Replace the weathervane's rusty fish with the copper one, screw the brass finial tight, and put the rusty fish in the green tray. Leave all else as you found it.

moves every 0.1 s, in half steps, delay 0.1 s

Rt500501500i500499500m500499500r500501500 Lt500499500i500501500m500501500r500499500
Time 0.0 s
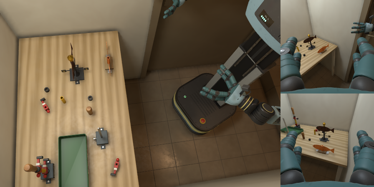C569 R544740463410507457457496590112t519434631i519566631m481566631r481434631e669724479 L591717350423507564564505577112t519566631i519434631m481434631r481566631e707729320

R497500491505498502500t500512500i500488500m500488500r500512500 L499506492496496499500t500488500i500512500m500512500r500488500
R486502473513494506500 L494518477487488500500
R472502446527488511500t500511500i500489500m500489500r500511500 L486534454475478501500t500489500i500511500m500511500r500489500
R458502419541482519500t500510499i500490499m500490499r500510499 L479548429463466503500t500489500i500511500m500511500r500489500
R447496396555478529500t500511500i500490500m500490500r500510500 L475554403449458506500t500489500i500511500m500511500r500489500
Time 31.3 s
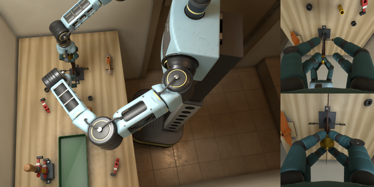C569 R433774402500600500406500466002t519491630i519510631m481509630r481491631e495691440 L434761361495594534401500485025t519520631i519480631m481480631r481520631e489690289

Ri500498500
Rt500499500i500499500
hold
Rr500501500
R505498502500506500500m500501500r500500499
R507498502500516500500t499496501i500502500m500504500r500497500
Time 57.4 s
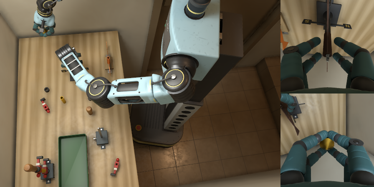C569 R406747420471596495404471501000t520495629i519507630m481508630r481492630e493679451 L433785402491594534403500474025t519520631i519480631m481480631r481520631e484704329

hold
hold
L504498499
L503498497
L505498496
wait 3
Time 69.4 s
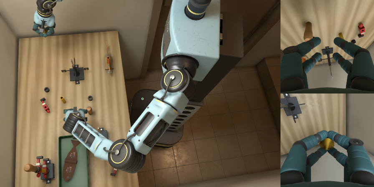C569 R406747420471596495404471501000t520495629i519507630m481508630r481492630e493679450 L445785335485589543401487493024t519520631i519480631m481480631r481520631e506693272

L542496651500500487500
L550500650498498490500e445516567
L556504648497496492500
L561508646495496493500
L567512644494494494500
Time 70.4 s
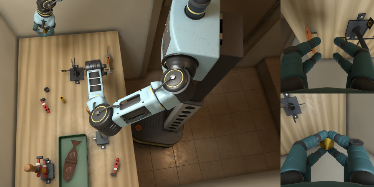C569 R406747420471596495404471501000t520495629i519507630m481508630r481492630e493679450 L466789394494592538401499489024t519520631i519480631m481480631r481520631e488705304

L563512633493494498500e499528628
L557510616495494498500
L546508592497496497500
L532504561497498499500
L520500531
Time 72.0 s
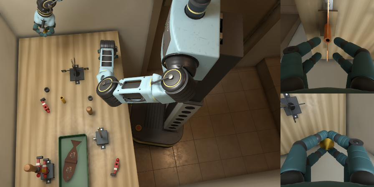C569 R406747420471596495404471501000t520495629i519507630m481508630r481492630e493679450 L478801421495594534401500485024t519520631i519480631m481480631r481520631e492716335

L504542499
hold
hold
hold
hold
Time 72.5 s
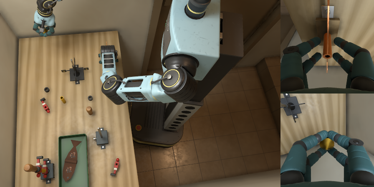C569 R406747421471596495404471501000t520495629i519507630m481508630r481492630e493679450 L478810421495594534401500485024t519520631i519480631m481480631r481520631e495719338

hold
hold
L503498497
L502500495
hold
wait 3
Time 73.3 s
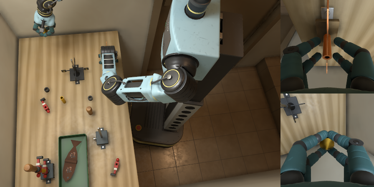C569 R406747421471596495404471501000t520495629i519507630m481508630r481492630e493679450 L478810421495594534401500485024t519520631i519480631m481480631r481520631e495719337

Lt500496500i500505500m500505500r500495500
hold
Lt500496500m500505500r500495500
Lt500496500i500505500m500505500r500495500
Lt500496500i500505500m500505500r500495500
Lt500496500m500505500r500495500
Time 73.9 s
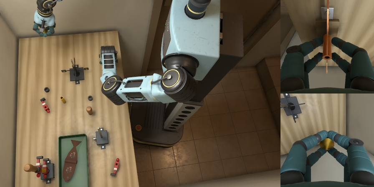C569 R406747421471596495404471501000t520495629i519507630m481508630r481492630e493679450 L478810421495594534401500485013t519515631i519486631m481486631r481514631e495719337

Lt500496500i500505500m500505500r500495500
Lt500496500i500505500m500505500r500495500
Lt500496500m500505500r500495500
Lt500496500i500505500m500505500r500495500
Lt500496500i500504500m500501500r500499500
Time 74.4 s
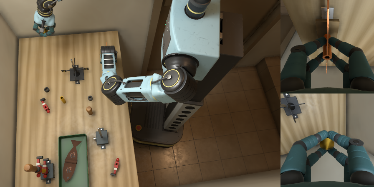C569 R406747421471596495404471501000t520495629i519507630m481508630r481492630e493679450 L478810421495594534401500485001t519509631i519492631m481492631r481508631e495719337

Lt500499500i500501499m500502499r500498499
Lt500493496i500512494m500514493r500486493
Lt500486492i500523486m500525485r500475485
Lt500481488i500530480m500531479r500469479
Lt500482490i500528481m500530480r500470480
Lt500483490
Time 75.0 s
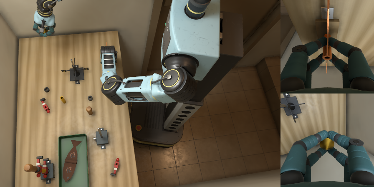C569 R406747421471596495404471501000t520495629i519507630m481508630r481492630e493679450 L478810421495594534401500485000t519506630i519494630m481494631r481506631e495719337

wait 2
L502472499
L502446499
L499416498e463462473
L494398496
L477386489
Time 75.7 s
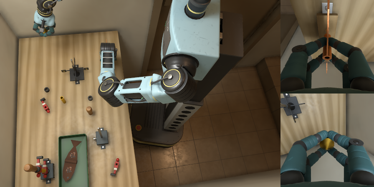C569 R406747421471596495404471501000t520495629i519507630m481508630r481492630e493679450 L478802421494594534401500485000t519506630i519494630m481494631r481506631e492717335

L455382482499500498500
L434386475
L417388470
L407390467
L402394463
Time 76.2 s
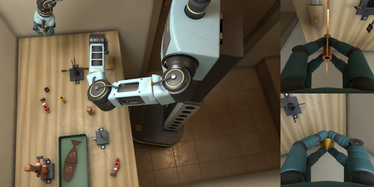C569 R406747420471596495404471501000t520495629i519507630m481508630r481492630e493679450 L466779417495594534401500485000t519506630i519494630m481494631r481506631e484706327

L395406457
L391422450
L386442443
L387464441
L410490450
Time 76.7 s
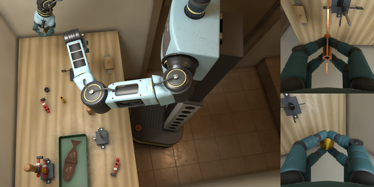C569 R406747420471596495404471501000t520495629i519507630m481508630r481492630e493679451 L444762407496594534401501485000t519506630i519494630m481494631r481506631e480696321

L438512463
L467516480499498503500
hold
hold
L504500499
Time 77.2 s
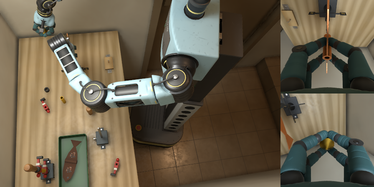C569 R406747420471596495404471501000t520495629i519507630m481508630r481492630e493678451 L433764401495594534401500485000t519506630i519494630m481494631r481506631e480696322

hold
hold
hold
L504508499
L504520501502500499500
L504528501
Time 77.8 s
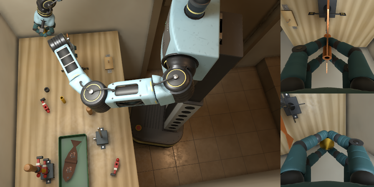C569 R406747420471596495404471501000t520495629i519507630m481508630r481492630e493679451 L433764401495594534401500484000t519506630i519494630m481494631r481506631e480696322

L504528501
L504526499
L504524499
L504516499
hold
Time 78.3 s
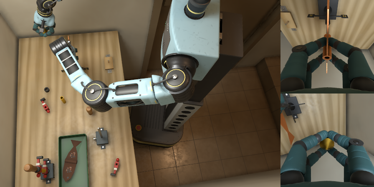C569 R406747420471596495404471501000t520495629i519507630m481508630r481492630e493679451 L433770401495594534401501484000t519506630i519494630m481494631r481506631e481699323

Lt500484491
hold
hold
L504516499
L504536499
L504556499
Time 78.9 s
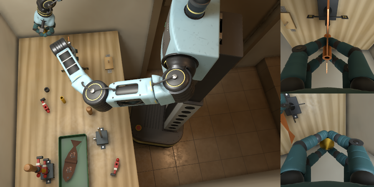C569 R406747420471596495404471501000t520495629i519507630m481508630r481492630e493678451 L433772401495594534401500484000t519506630i519494630m481494631r481506631e482700324

L504566499
L504560499
L504548499
L504528499
hold
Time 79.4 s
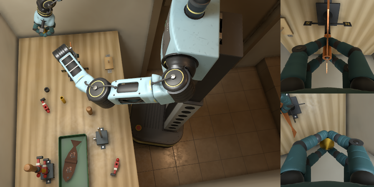C569 R406747420471596495404471501000t520495629i519507630m481508630r481492630e493679451 L433784401495594534401501485000t519506630i519494630m481494631r481506631e484705329

L504502499
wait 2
Lt500492496i500515492m500516491r500484491
L504498499500498500500t500499500i500499500m500499500r500500501
Lt500502500i500498500m500498500r500502500
L504498499500500500500t500504500i500496500m500496500r500504500
Lt500511500i500489500m500489500r500512499
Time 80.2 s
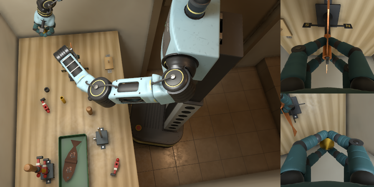C569 R406747420471596495404471501000t520495629i519507630m481508630r481492630e493679451 L433786401495594534401501484000t519508630i519492631m481492631r481507631e485706329

L504494501500500500500t500514500i500487500m500487499r500515499
L504476499t500509501i500490500m500490500r500510500
L503452497i500495500m500495500
L502422482
R508498497500498500500 L504404463500502500500
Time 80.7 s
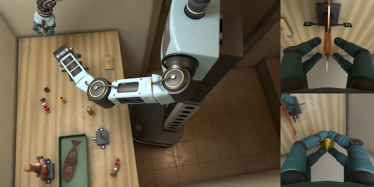C569 R406747420471596495404471501000t520495629i519507630m481508630r481492630e493679451 L433783401495594534401501484024t519520631i519480631m481480631r481520631e484705328

R521506488502492495500 L504410428
R539516473505484490500 L505428401
R563530456508472482500 L505446379
R583540442508464476500 L506458368500502500500
R598548435511458473500 L506464368
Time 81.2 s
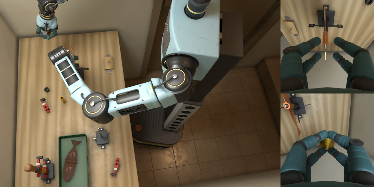C569 R411749417476597495403476493000t520495629i519507630m481508630r481492630e493679451 L433767387494594534401500484024t519520631i519480631m481480631r481520631e483697309

R601552434511456471500 L506468375
R593560439511458473500 L505472396
R579568448508464476500 L503480420
R554568466505476483500 L502486453e511484473
R532560482503488490500 L503494478
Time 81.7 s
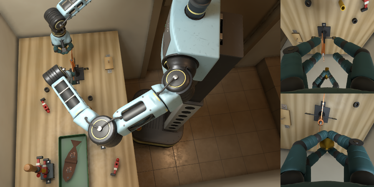C569 R429761404495600499407495464000t520495629i519507630m481508630r481492630e493683446 L434761364494594535401500485024t519520631i519480631m481480631r481520631e489693291

R515540495
hold
L503498501498500501500
hold
hold
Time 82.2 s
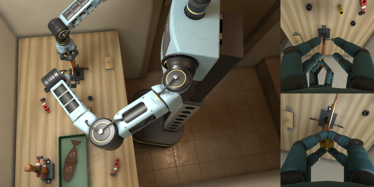C569 R433769402500600500409500459000t520495629i519507630m481508630r481492630e494688442 L434760361495594534401500485024t519520631i519480631m481480631r481520631e490691289

hold
hold
L503498503
R502498506 L504498505
hold
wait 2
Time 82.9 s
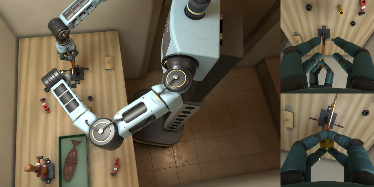C569 R433769402500600500409500459000t520495629i519507630m481508630r481492630e494688442 L434760361495594534401500485024t519520631i519480631m481480631r481520631e490691289

hold
R505500502
R505504502
R505508502498498501500
R504510501
R504510501
R504508501500500500500
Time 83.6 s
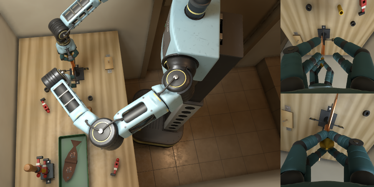C569 R433771402500600500409500458000t520495629i519507630m481508630r481492630e494689442 L434760361495594534401500485024t519520631i519480631m481480631r481520631e490691289

hold
R505502502
hold
hold
hold
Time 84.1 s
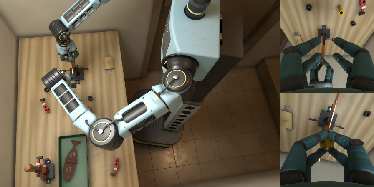C569 R433772402500600500409500458000t520495629i519507630m481508630r481492630e494690441 L434760361495594534401500485024t519520631i519480631m481480631r481520631e490691289

R503500503
R503504503
R504506501
R504508501500502500500
R505504502500512500500
R505502502500524500500
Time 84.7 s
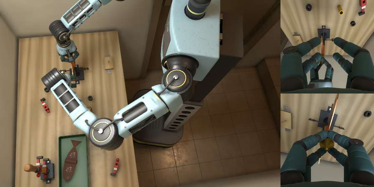C569 R433774402500600500409500459000t520495629i519507630m481508630r481492630e495691440 L434760361495594534401500485024t519520631i519480631m481480631r481520631e490691289

R505500502500546500500
R505500502500570500500
R505500502500600500500
R505500502500624500500
R505502502500640500500
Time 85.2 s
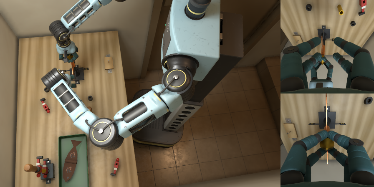C569 R433774402500600500400500493000t520495629i519507630m481508630r481492630e495691439 L434760361495594534401500485024t519520631i519480631m481480631r481520631e490691289

R505502502500648500500
R505502502500652500500
R505502502500652500500
R505500502500652500500
R505500502500652500500
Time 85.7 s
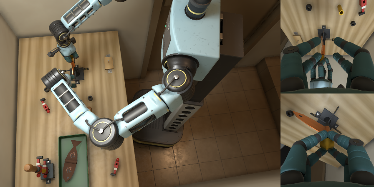C569 R433774402500600500441500581000t520495629i519507630m481508630r481492630e495691439 L434760361495594534401500485024t519520631i519480631m481480631r481520631e490691289

R504502501500652500500
R504502501500652500500
R504502501500652500500e502496493
R504502501500652500500
R504502501500650500500
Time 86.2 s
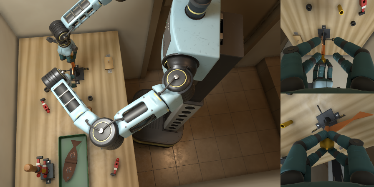C569 R433774402500600499542500591000t520495629i519507630m481508630r481492630e495691439 L434760361495594534401500485024t519520631i519480631m481480631r481520631e490691289

R504502501500650500500
R505502502500650500500
R505502502500652500500
R505502502500652500500
R503502503499652498500
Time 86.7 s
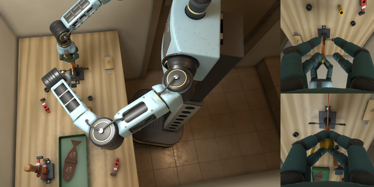C569 R433774402500600500600500509000t520495629i519507630m481508630r481492630e494690439 L434760361495594534401500485024t519520631i519480631m481480631r481520631e490691289

R503502503499652498500
R503502503499652498500
R505502502500652500500
R505502502500652500500
R505502502500652500500
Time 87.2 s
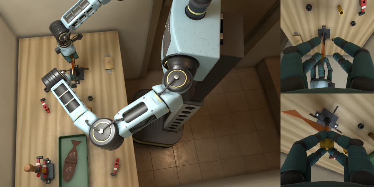C569 R433774402500600500556500417000t520495629i519507630m481508630r481492630e494690439 L434760361495594534401500485024t519520631i519480631m481480631r481520631e490691289

R505502502500650500500
R505502502499650498500
R505502502499644498500
R505502502500606500500
hold
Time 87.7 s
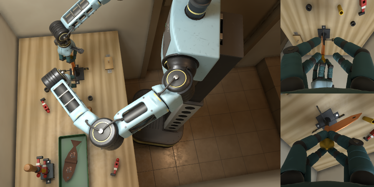C569 R433774402500600500456500410000t520495629i519507630m481508630r481492630e494689438 L434760361495594534401500485024t519520631i519480631m481480631r481520631e490691289

hold
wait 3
R505498502
hold
hold
hold
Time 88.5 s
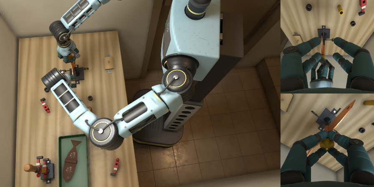C569 R433774402500600500435500424000t520495629i519507630m481508630r481492630e494689438 L434760361495594534401500485024t519520631i519480631m481480631r481520631e490691289

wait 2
R505498502
hold
Rt499508496r500517491
R505500502500498500500t499503498i500490495m500490495r500511495
Rt499494500i500501499m500502499r500499499
R505500502498496501500t499489502i500509501m500509501r500492501
R505500502498496501500t499489502i500510501m500509501r500491501
R505498502500492500500t499490502i500510501m500510502r500490501
R505496502500488500500t499496501i500507501r500492501
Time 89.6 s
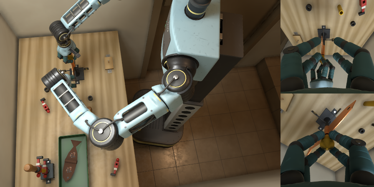C569 R433774402500600500436500423011t519486631i519513631m481513630r481487630e494689439 L434760361495594534401500485024t519520631i519480631m481480631r481520631e490691289

R505494502500478500500t500499500i500502500m500502500r500498500
R505494502500462500500t500501500i500499500m500499500
R503496503500424500500r500502500
R503496503500388500500t500501500
R503498503500362500500
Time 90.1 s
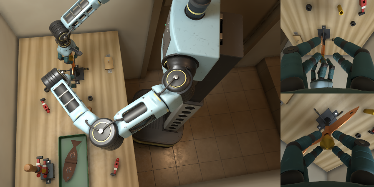C569 R433774402500600500454500411019t519482631i519517631m481518631r481482631e494689439 L434760361495594534401500485024t519520631i519480631m481480631r481520631e490691289

R505498502500350500500
R505498502500346500500
R505498502500344500500
R504498501498344501500
R505498502498344501500
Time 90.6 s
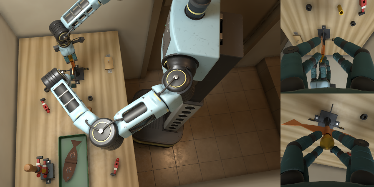C569 R433774402500600500552500415018t519483631i519517631m481517631r481483631e494690439 L434760361495594534401500485024t519520631i519480631m481480631r481520631e490691289

R503498503499346503500
R503498503501346502500
R503498503501346502500
R504498501500344500500
R504498501500344500500
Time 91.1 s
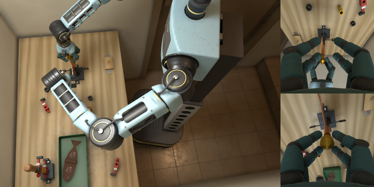C569 R433774402500600500600500507018t519483631i519517631m481517631r481483631e494690440 L434760361495594534401500485024t519520631i519480631m481480631r481520631e490691289

R504498501500344500500
R505498502500346500500
R505498502498346501500
R503498503498346501500
R503498503499344503500
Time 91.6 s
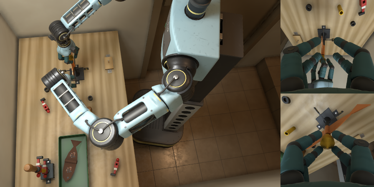C569 R433774402501600500540500592018t519483631i519517631m481517631r481483631e494691439 L434760361495594534401500485024t519520631i519480631m481480631r481520631e490691289

R503498503499344503500
R505498502501344502500
R505498502500346500500
R505498502500346500500
R503498503500346500500
